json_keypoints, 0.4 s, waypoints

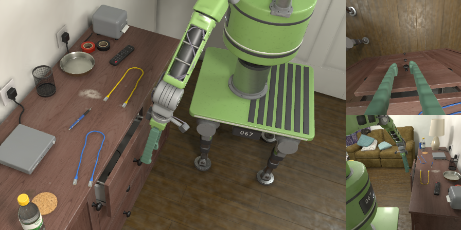R 372 654 152, 17 -3 -99, 12 99 -1, 47. Camera 166 1529 1336, 10 -67 -74, -97 -22 7
{"arm": {"points": [351.9, 657.9, 270.3, 367.8, 620.6, 152.4, 375.9, 687.3, 151.6]}}

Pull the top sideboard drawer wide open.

{"arm": {"points": [365.5, 664.9, 244.2, 383.9, 628.9, 126.4, 392.6, 695.5, 126.5]}}
